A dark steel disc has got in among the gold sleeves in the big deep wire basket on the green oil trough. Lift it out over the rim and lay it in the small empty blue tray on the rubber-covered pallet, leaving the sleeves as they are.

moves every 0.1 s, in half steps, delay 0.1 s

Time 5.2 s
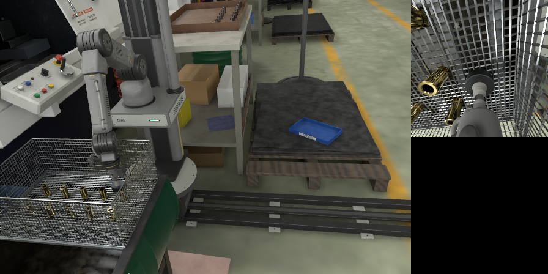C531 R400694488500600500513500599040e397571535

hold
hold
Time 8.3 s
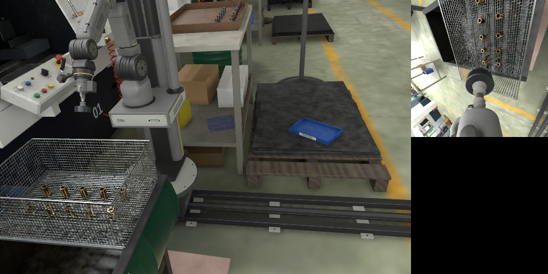C531 R387613492491584447504554584000e406534597

B500510486
B500515478
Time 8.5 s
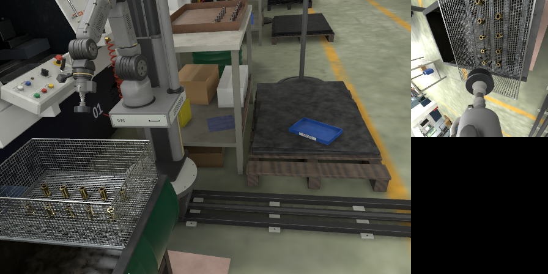C531 R386613493490584447505554584000e407534597

B500520471
B499525464
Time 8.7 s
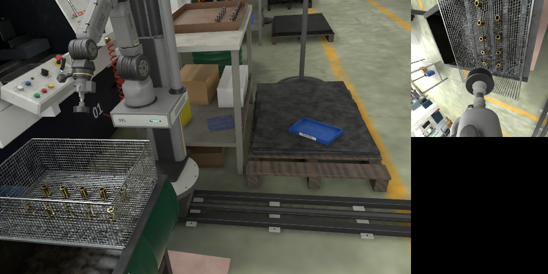C531 R386613493489584447508554584000e410534596

B498530457
R503498501 B496536451
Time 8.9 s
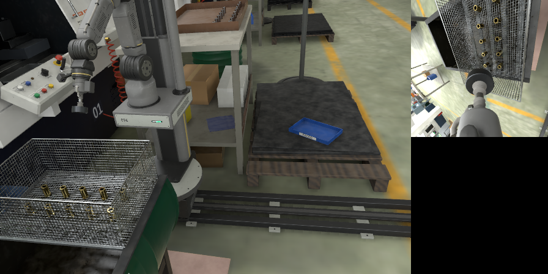C531 R384613494484584448514554583000e416534595

B494541446
B493545440
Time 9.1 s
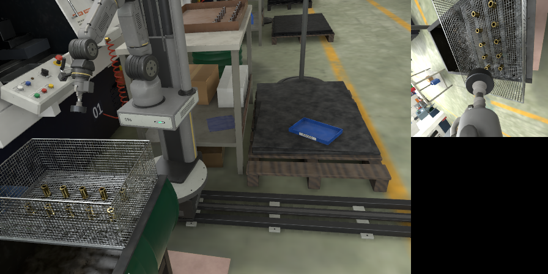C531 R383613496481584449520554582000e423534594

B490549435
B485553431
